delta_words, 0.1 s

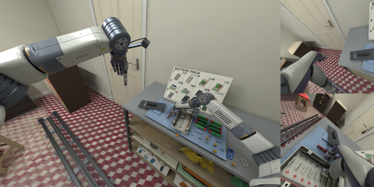R 273 524 462, 0 100 0, -80 0 61, 31, tips 15 24 124, 23 70 126, 6 70 126, -10 40 66, -22 39 60. L -83 218 446, 0 100 0, 23 0 -97, 96, tips 15 12 123, 21 -106 124, 4 -106 125, -13 -107 122, -28 -104 102. Base. Camera 559, 0 58 81, 100 0 0

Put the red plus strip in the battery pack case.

R left 4 away 3 tipaway 0t500500500i500500500m500500499r500500500l500500500 L right 0
